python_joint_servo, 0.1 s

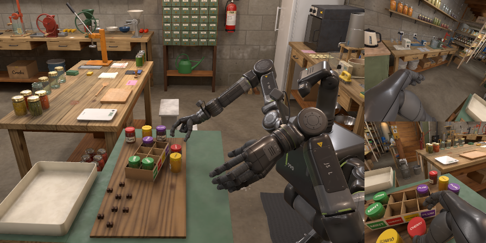R joints 44 125 -67 125 36 -19 133, 357 -531 144, 57 32 -76, 50 -87 0, 68, tips 14 5 124, 24 88 126, 6 88 125, -10 40 66, -22 39 59. L joints 96 41 -37 119 54 -109 113, 480 171 447, 58 -57 -59, -73 -68 -5, 96, tips 15 12 123, 21 -106 124, 4 -106 125, -13 -107 122, -28 -104 102. Torso joints 261. Base. Camera 789 739 871, -30 -85 -43, -94 33 0
right.servo_j([0.775, 2.178, -1.174, 2.187, 0.622, -0.338, 2.325])
right.gripper.move(0.068)
right.move_thumb(0.014, 0.005, 0.124)
right.move_index(0.024, 0.088, 0.126)
right.move_middle(0.006, 0.088, 0.125)
right.move_ring(-0.010, 0.040, 0.066)
right.move_little(-0.022, 0.039, 0.059)
left.servo_j([1.674, 0.707, -0.643, 2.072, 0.943, -1.897, 1.969])
left.gripper.move(0.096)
left.move_thumb(0.015, 0.012, 0.123)
left.move_index(0.021, -0.106, 0.124)
left.move_middle(0.004, -0.106, 0.125)
left.move_ring(-0.013, -0.107, 0.122)
left.move_little(-0.028, -0.104, 0.102)
torso.move(0.261)
base.move(0.000, 0.000, 0.000)

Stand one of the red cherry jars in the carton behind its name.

right.servo_j([0.825, 2.173, -1.272, 2.159, 0.569, -0.259, 2.299])
right.move_thumb(0.015, 0.005, 0.124)
right.move_index(0.024, 0.089, 0.126)
right.move_little(-0.021, 0.039, 0.058)
left.servo_j([1.674, 0.707, -0.644, 2.071, 0.942, -1.897, 1.969])
